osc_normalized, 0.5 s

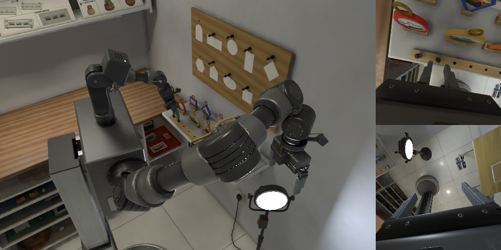R 501 -381 519, 0 0 -100, 0 -100 0, 110. L 486 587 85, 30 6 -95, 20 -98 0, 28. Base. Camera 30 -828 1209, 27 72 -63, 93 -37 -3

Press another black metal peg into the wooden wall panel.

[0.000, 0.000, 0.000, 0.000, 0.000, 0.000, -1.00, 0.047, 0.011, -0.153, 0.000, 0.000, 0.000, 0.56, 0.000, 0.000, 0.000]
